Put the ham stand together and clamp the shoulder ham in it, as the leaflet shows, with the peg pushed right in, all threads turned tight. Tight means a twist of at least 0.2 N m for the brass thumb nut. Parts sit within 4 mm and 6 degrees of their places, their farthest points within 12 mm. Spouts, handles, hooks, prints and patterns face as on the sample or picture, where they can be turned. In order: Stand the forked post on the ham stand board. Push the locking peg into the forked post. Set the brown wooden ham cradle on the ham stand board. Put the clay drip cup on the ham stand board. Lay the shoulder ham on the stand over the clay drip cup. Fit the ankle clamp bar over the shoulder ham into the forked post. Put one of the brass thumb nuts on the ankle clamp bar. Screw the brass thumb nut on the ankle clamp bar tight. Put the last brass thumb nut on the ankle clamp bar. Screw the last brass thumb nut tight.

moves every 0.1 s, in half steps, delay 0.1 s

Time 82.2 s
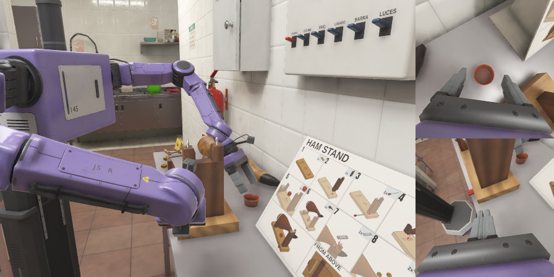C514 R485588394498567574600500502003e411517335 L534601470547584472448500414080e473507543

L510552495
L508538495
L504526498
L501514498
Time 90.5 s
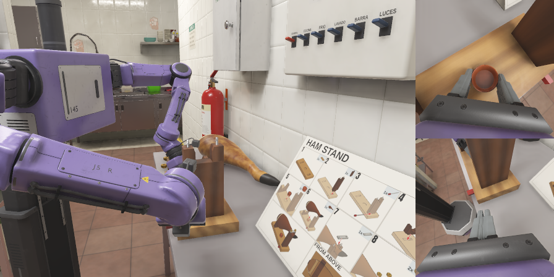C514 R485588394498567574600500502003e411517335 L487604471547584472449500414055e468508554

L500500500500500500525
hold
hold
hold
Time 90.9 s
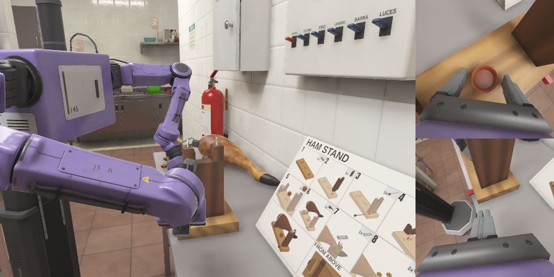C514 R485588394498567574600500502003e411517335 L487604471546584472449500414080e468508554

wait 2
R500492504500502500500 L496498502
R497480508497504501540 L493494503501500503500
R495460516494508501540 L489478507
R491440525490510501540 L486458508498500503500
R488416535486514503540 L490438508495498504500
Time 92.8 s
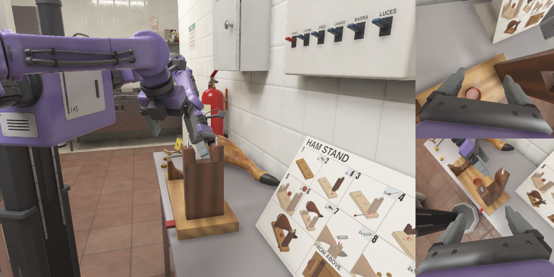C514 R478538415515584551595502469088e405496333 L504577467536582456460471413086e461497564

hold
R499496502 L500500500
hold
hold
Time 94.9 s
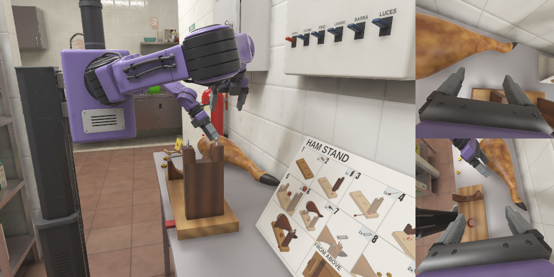C514 R514535490483586549596502529088e501494378 L505577547556582486520470407086e415497599

B519501563
B516501554
L499498497 B514501544
R498498496 B511501534
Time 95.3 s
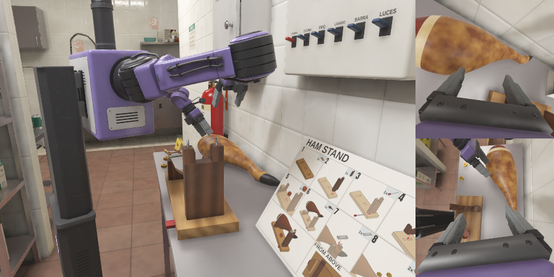C514 R515535513475586545589502545088e523494402 L497577567557582496535470411086e398497603

B507501523
L502500497 B503501512
R500498496 L500498496500502500500
R499498494
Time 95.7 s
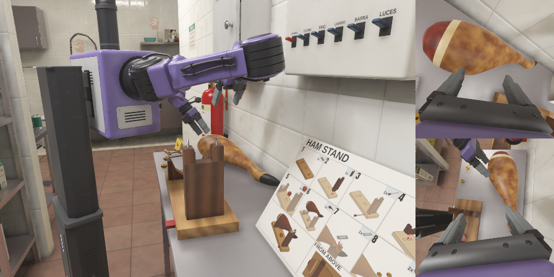C514 R515535520472586544587502550088e530494412 L494577574558582499541470414086e392497604

hold
hold
hold
R500508507499498497500 L506496501496500500500 B500500500
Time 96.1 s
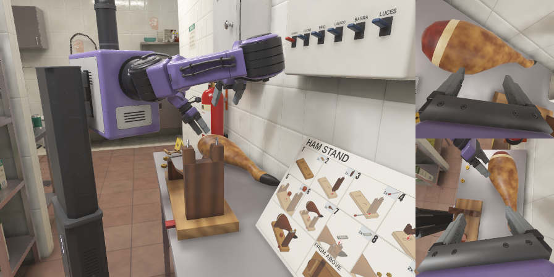C514 R515534520472586544587502550088e530494412 L493576573558582498540470413086e392496604

R498520511499496494500 L512490503492498497500
R499542521495492490500 L525480509483496497500
R499566528492490483500 L534472521474496496500
R503592533486488477500 L540468542465496492500
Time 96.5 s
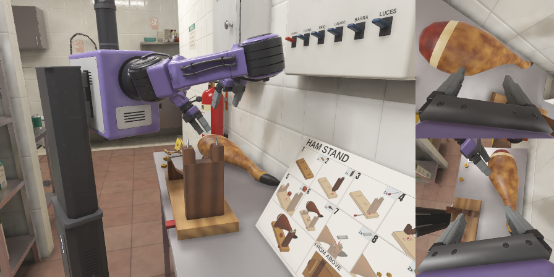C514 R515538521474587542585500552088e531494414 L496575574558581495540466415086e392497604

R509610531483488471500 L537466561458494488500
R516622527477492469500 L525470584456494484500
R526626523474496470500 L510478601454496483500
R538622526472502473500 L493490616455498481500
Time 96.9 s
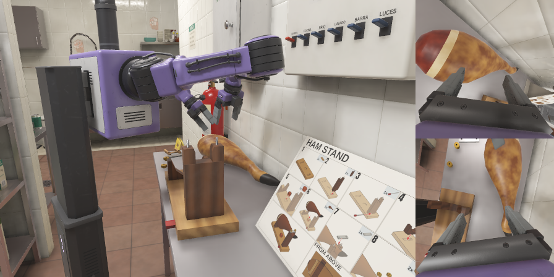C514 R516555526485594532582494557088e533494424 L501570583563575479540446426086e389499605

R549618531472506477500 L480502622456500480500
R559610542473510483500 L468516622458500476500
R566604549474512486500 L461528615458502476500
R568596557476512490500 L455542602459504475500
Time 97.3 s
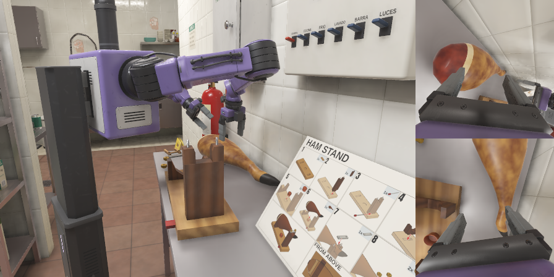C514 R524574531497599517583493556088e534495440 L498571602570562463534426442086e382510605

R569590562478512491500 L452554588460508473500
R564578564481512493500 L452568562460510473500
R555568558484510495500 L454578540461512471500
R542550545490508496500 L459582512465510473500e549590474
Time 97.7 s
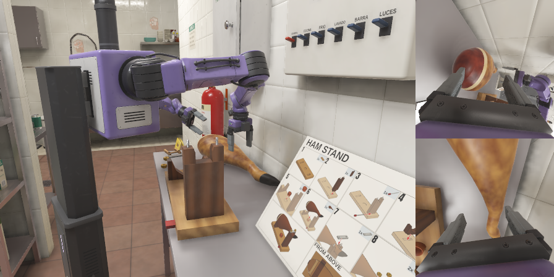C514 R535588541502600504586496551088e531501458 L491579615574542448522411459086e384522603

R530534531494506499500 L464580494470510476500e551588468
R517518518 L473564483477508483500
R509508508498502499500 L480546483484506488500
L490526486
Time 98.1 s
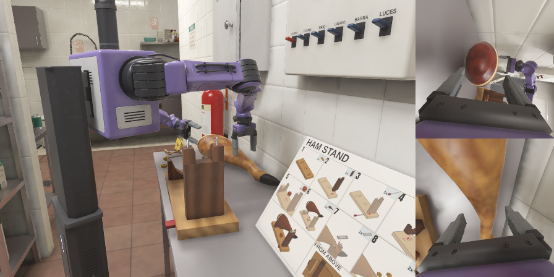C514 R539594546503600500587498549088e527507469 L486591615575524439509404474086e391535599

L495514492
hold
hold
hold
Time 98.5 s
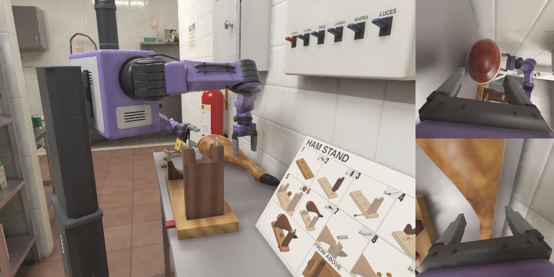C514 R540594546503600500587497549088e527507469 L485594614575520437506403476086e394538597

R501506498 L505502496
R501514498 L511506490
R502530497 L521512482500502500500
R502546497 L529516473e517520487
R503562495 L535520467e520524487
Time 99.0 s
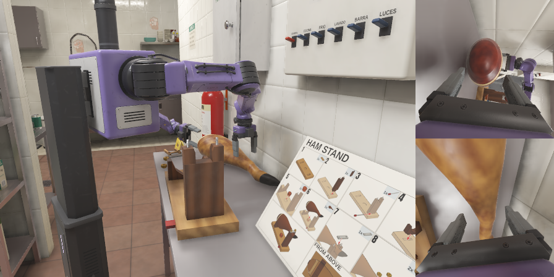C514 R540596546503600499587498549088e527508470 L486595612575520437506403476086e395539597

R501570494 L536520466
R503572492501502498500 L529516473
R501566494 L522512481
R502550497 L512508489
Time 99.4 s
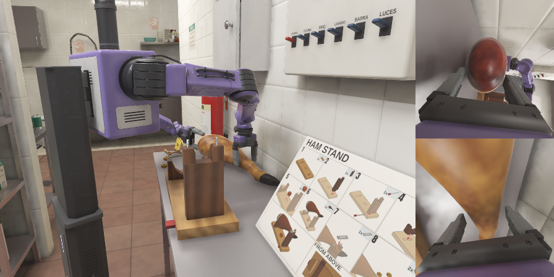C514 R540607545503600499588497548088e526514471 L492598607575520437506403476086e398542595

R501534498 L506504494498502499500
R501520498
hold
hold
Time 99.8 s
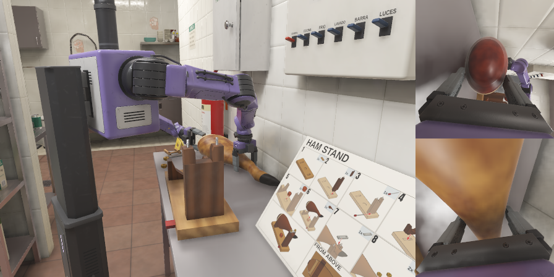C514 R540613545504600500588497548088e524518472 L492598607574519436505403477087e399543594

hold
hold
R500500500500500500460 L503502499503500502486
R500500500500500500460
R500500500500500500460
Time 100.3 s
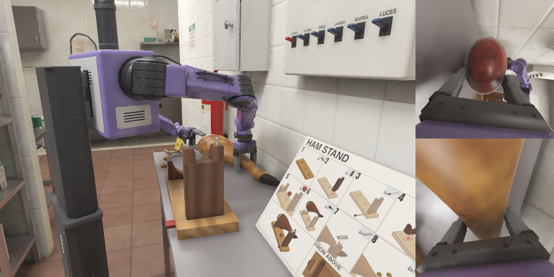C514 R541613544504600500588497548073e524518472 L492598607575518436505403478077e400543594

R499502502502500501490 L508506491503500502500
R501502503500500500490
R501502503500500500490 L508508491503500502497
R501502503500500500490
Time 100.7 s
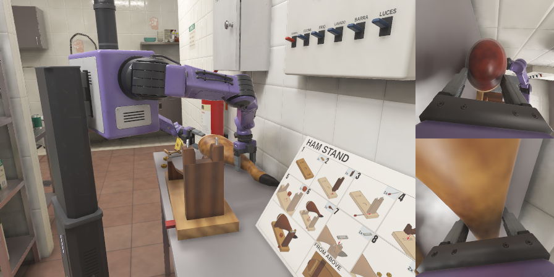C514 R540613544504600500588497548071e525518472 L492598608575519436505403478075e399543594

hold
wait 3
R500502504 L514508485
R497502508 L518508483
R496500510 L521508478
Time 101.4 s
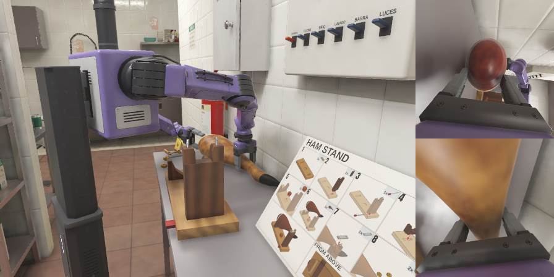C514 R540613544504600500588497548070e524518472 L491598608575519436506403478074e399543594

R493496512 L524504473
R493488512 L524496473
R493478512503500499500 L523486472
R489462514504500498500 L517472473504506498500
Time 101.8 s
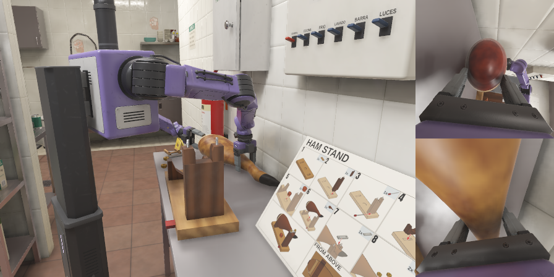C514 R540613544504600499588497548070e524518472 L491598607575520437507403478075e397542595

R484444514508498495500 L508454472506508494500
R475422517511498490500 L493432470510512488500
R463404517517496485500 L475414468512514481505
R452394517521494478500 L455408462517520477500
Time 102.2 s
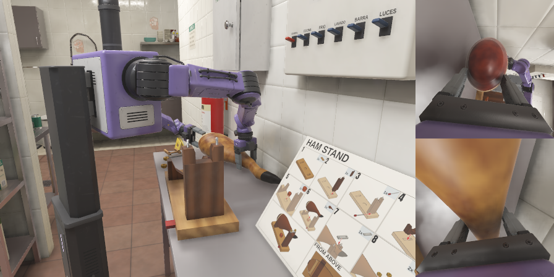C514 R541609544507600501587493549070e526515470 L491594607573523436507404474076e393540597

R444392517523492474500 L443408459520524472500
R445392520526488469500e512426470 L436414455523530472500
R446394518527488468500e507428474 L435418452525532471500
R447394514528486466500e504432474 L438422449529534473500
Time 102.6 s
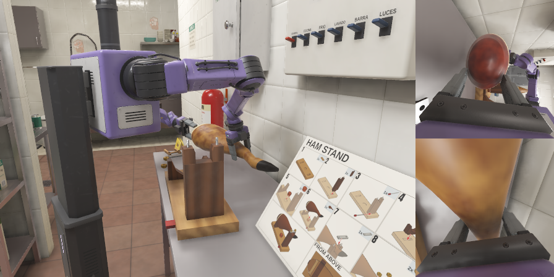C514 R535596545523597511583475551070e529504465 L481583605569523431494407464075e381533600

R445392513528486466500 L439424447530534474500
R444390510528486466500 L441426447532532475500
R444392510528484466500 L444430446532530475500
R447392509528484466500 L449434447534530476500
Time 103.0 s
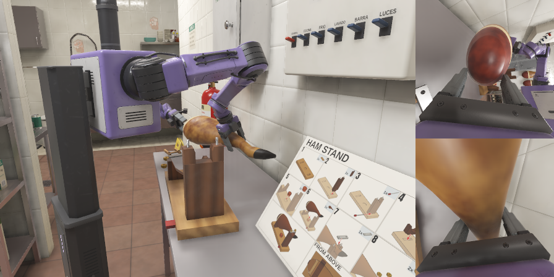C514 R530583546541588524572453550070e529495462 L469574601560529425479416451075e371526601

R448392508527484465500 L452438449535528477500
R448392508527482465500 L456440449535526477500
R446392507527482465500 L459442448537524478500
R446392507525482464500 L461442450537522478500
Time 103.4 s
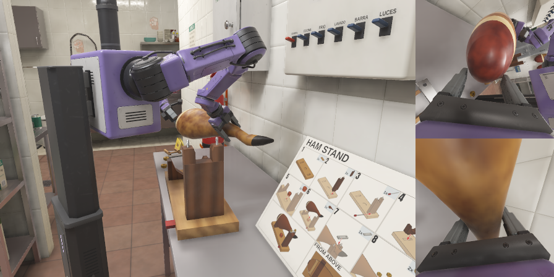C514 R526570545556574537557433548070e527485461 L460567596553539424466428439075e362519600

R446392507525482464500 L464444449539518479500
R446392507523482463500 L467446451539516479500
R445394505523480463500 L471446451538514481500
R445394505522480464500 L475448454538512481500
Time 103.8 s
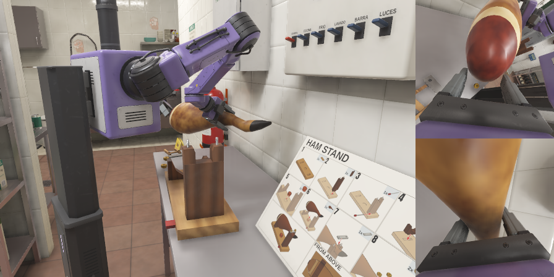C514 R521556545567556549538418542070e523475462 L452562592549552430457445429075e352512596

R444394507521480463500 L475448456538510481500
R444398507520480465500 L479450458536506480500
R445406508518482467500 L484452462533504481500
R450418509515484472500 L489454465528504482500
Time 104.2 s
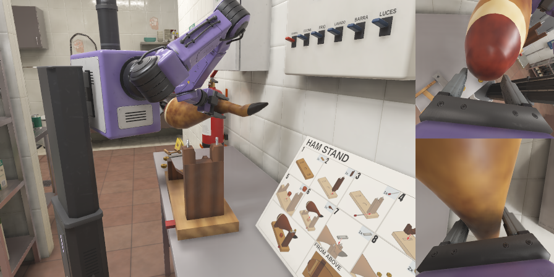C514 R517541545572536559517408535070e515465464 L446557589549564440452462421075e343506591

R454430509512484477500 L496458469522504483500
R461446509510488485500 L504464472517504485500
R466460509506490490500 L507468474
R470474507 L510472476506504487500
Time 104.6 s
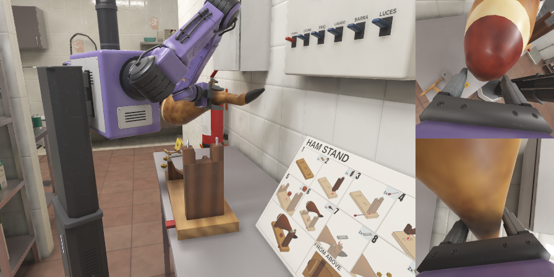C514 R513532545573522564503404530070e509459465 L443554588550570449452474416075e338502586

R471482508502492497500
hold
hold
hold
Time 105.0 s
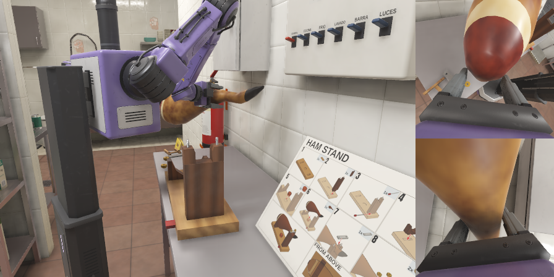C514 R513531546573520565501404528070e507457465 L443554587550571451452476416075e337502585

B500500499
B497500493
B492500482
R475488503 B487500467
B482501453
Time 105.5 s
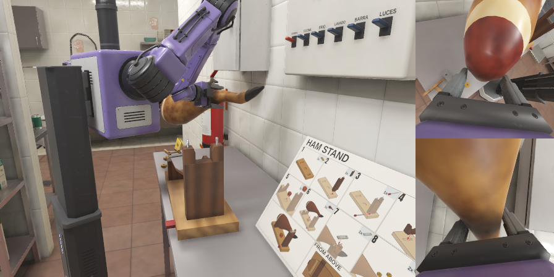C514 R514531543574520564501404529070e506457462 L444554587549571450450476417075e338502586

R475486498 L515474469 B477501442
R477488500 B473502433
L513476472 B470502427
B468502422
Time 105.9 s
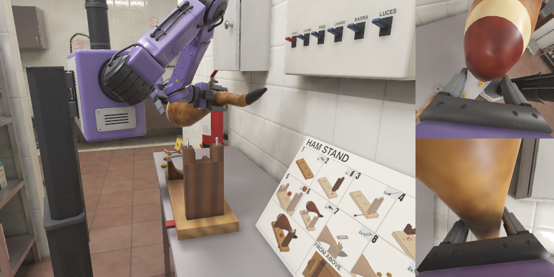C514 R516531521583520552506404528070e496457443 L454554574541572443438476425075e349502591

B467502422
L506476475 B468502421
R477488514 B469502423
B471502429
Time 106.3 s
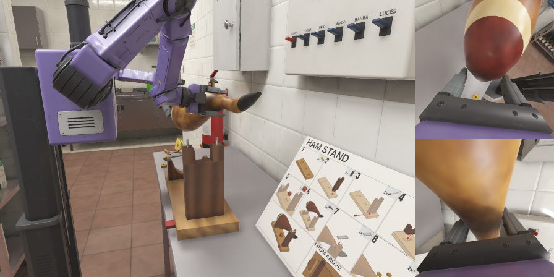C514 R513531489593520532512404526070e476457417 L464554555527571435423476441075e366502595

B475502438
B479501449
R481490523 L501478479490504489500 B484501461
R484490525 B489501474
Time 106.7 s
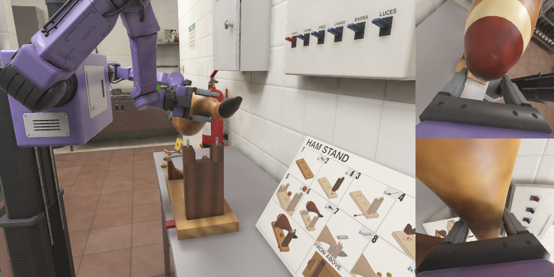C514 R505531463597520514516404523070e456457400 L470554537515572432413476456075e380502595

R484490525 B495500486
R486490526 L499478478
hold
hold
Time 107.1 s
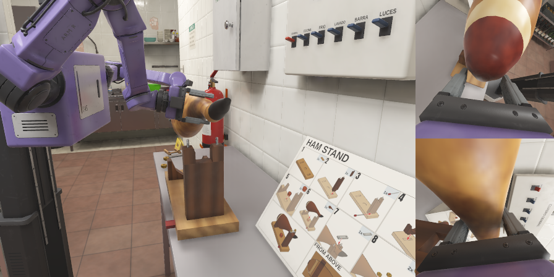C514 R502531458598519509517404523070e450457397 L470554533511571431411476461075e384502595

R483490520502494501500
hold
hold
hold
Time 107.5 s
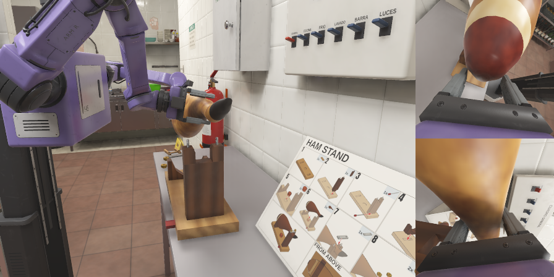C514 R502531458598520509517404523070e450457397 L470554534512571431411476461075e383502595

hold
R485492521501494498500 L500482474493504489500
R481496519500494496500 L501490472494506487500
R477504514499494490500 L501506468499506483500
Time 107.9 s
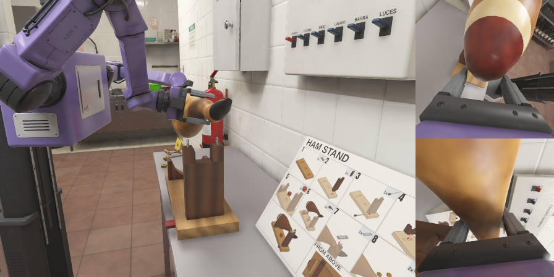C514 R502531458598520509517404523070e450457397 L470554534512571431411476461075e383502595

R475512510498494485500 L503520464503508480500
R473522509498496480500 L506534464508510476500
R471528508498496477500 L509542463509510475500
R470530510497496475500 L509544463510510473500
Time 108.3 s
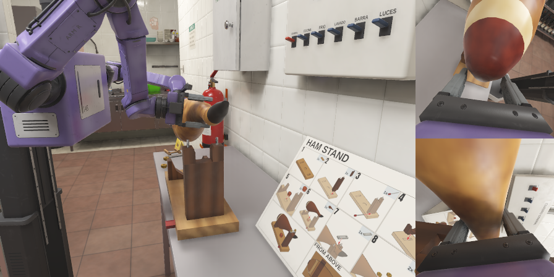C514 R501534457599512510510403523070e450458404 L471560532514574435410483461075e384502595

R472526511498496477500 L509538463509508475500
R475518513497496482500 L505522465505508477500
R478510512e501522543 L504506467502508482500
R482504514499496494500e508518514 L501492468
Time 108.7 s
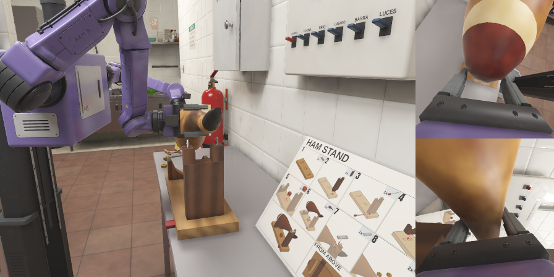C514 R499539456600499509497403525070e449461420 L473570531520579441408494461075e387504595

Re512514496 L500484469
hold
R488496519 L498476473
hold
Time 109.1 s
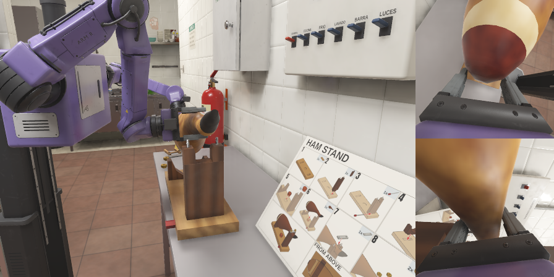C514 R498540455600496509494404526070e451464421 L473572530521580443408496461075e388505595

hold
hold
hold
R488496519 L498478473
R486502519 L497482475
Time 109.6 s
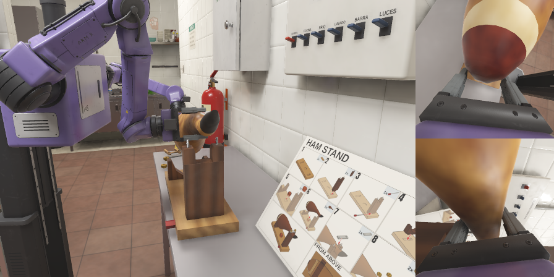C514 R498540455600496509494404526070e451464421 L473572530521580443408496461075e388505595

R485510521 L494490475
R483518523e511522512 L493500477
R482530524e521538511 L492512479
R481542523502496501500e529550511 L493522477
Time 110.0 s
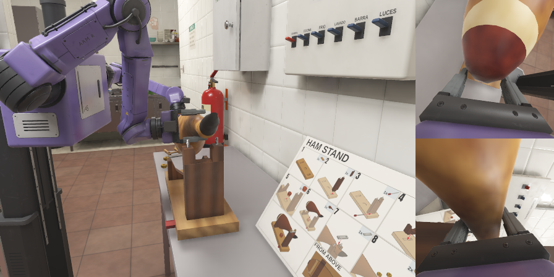C514 R497542455600496509494404526070e451465423 L473574531521580443408497461075e388505595

R482552522e532560513 L493530477
R485556521e533564511 L494536475
R487556520e532566506 L495536473
R488552519e529562502 L498534473
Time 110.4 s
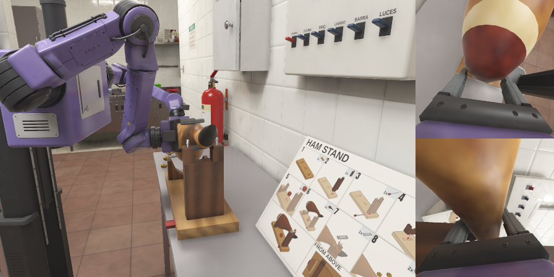C514 R496550456600496509494404526070e456474425 L472582531521580443408497461075e389506595

R489546517e524556499 L499526471
R489538517e520548498 L499518471
R489528517e515538495 L501508472
R489520517e512530496 L501500472
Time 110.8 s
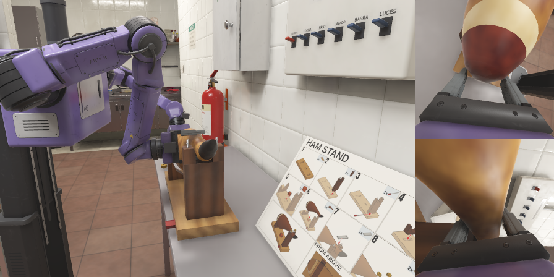C514 R496558456599496509494404526070e460483425 L472590531521580443408497461075e393508595

R490510515e512520489 L500492474
R491506511e511516486 L499486478
R490504508e507512488 L500484481
R491504506 L500486486494508491517
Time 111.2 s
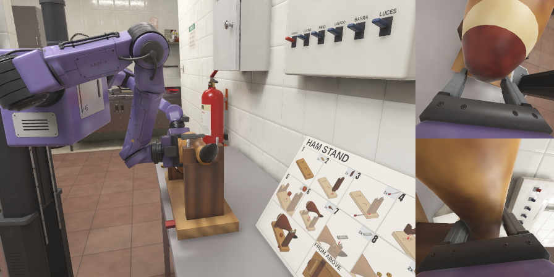C514 R497561456599495510493404526070e462486424 L472594531522579443408497461075e394509595

R492504505 L499488490
R492502502 L497494498
L497500508498504496500
R493502500503498502500
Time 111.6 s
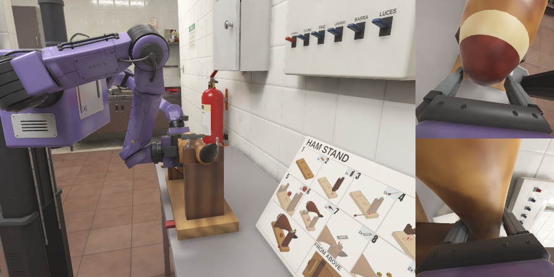C514 R497561457599496510493404527070e462487423 L472592529522577440407499464092e394509595

L499498502
hold
hold
L498498499
